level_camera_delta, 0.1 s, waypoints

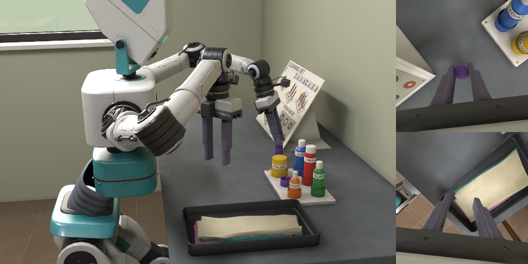R 41 472 1198, 0 100 0, 73 0 -68, 48. L 275 579 1626, 29 95 -12, -40 0 -92, 27. Base. Camera 654, -1 32 95, 100 2 0

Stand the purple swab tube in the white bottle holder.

R500500499500500499500 L499440489500499500495 B501500500
